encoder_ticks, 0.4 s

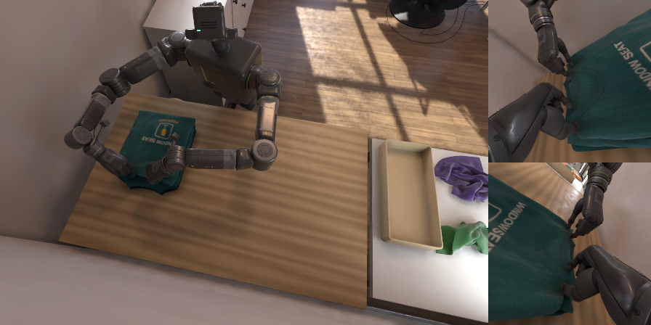R joints 96 27 -72 52 114 -83 -65, 627 -140 92, 0 5 -100, 0 100 5, 15, tips 15 25 124, 15 68 126, 6 43 74, -10 40 66, -22 39 60. L joints 99 27 -83 87 87 -57 3, 584 4 95, 3 -5 -100, -55 84 -6, 16, tips 15 -25 124, 15 -69 126, 6 -44 75, -10 -40 66, -21 -39 60. Torso joints 179. Base. Camera 730 499 1070, -34 -21 -92, -49 87 -1
3137,2356,1223,2644,3344,1099,1303,15,15,25,124,15,68,126,6,43,74,-10,40,66,-22,39,60,3174,2360,1109,3032,3040,1404,2077,16,15,-25,124,15,-69,126,6,-44,75,-10,-40,66,-21,-39,60,179,0,0,2048

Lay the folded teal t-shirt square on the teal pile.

3141,2357,1204,2641,3358,1106,1295,15,14,25,125,15,68,126,6,44,73,-10,40,66,-21,39,60,3169,2356,1106,3026,3042,1403,2070,16,15,-24,124,15,-68,126,6,-44,75,-10,-40,66,-21,-39,60,179,0,0,2048
